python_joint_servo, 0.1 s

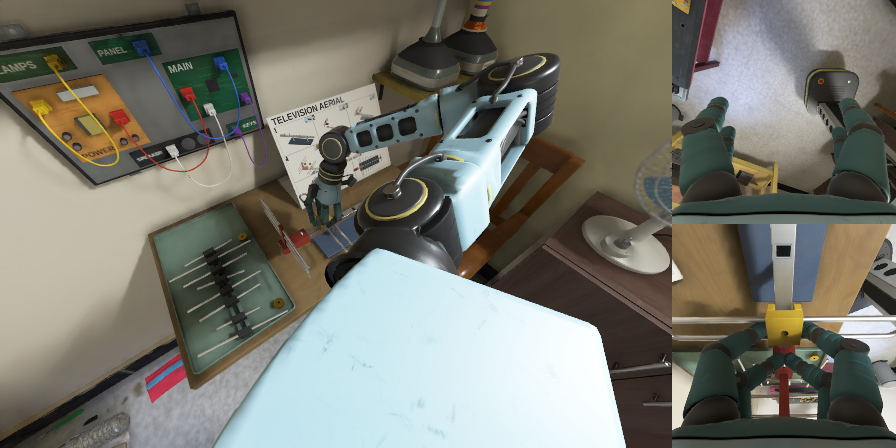R joints 61 116 -88 124 104 -54 -150, 290 -425 910, 13 26 -96, -87 50 1, 28, tips 19 -22 130, 19 23 131, -19 6 126, -19 -6 126. L joints -67 77 94 122 100 -115 110, 304 439 1112, 0 0 -100, 0 -100 0, 112, tips 19 66 131, 19 -66 131, -19 -66 131, -19 66 131. Torso joints 723. Base. Head -66 52. Camera 82 -69 1417, 25 -56 -79, -91 -41 0
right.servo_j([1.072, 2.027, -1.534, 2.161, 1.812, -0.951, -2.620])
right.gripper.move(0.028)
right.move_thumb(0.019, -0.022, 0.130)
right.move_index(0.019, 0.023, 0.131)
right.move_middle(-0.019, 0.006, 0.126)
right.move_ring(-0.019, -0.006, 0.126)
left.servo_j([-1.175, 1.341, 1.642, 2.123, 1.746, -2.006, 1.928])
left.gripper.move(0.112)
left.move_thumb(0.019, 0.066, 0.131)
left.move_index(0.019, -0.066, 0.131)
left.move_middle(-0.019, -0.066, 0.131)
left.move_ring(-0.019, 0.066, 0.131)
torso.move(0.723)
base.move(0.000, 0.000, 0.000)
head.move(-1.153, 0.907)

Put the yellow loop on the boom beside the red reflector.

right.servo_j([1.063, 2.015, -1.550, 2.152, 1.801, -0.928, -2.621])
right.gripper.move(0.014)
right.move_thumb(0.019, -0.006, 0.125)
right.move_index(0.019, -0.002, 0.121)
right.move_middle(-0.019, 0.000, 0.123)
right.move_ring(-0.019, 0.000, 0.123)
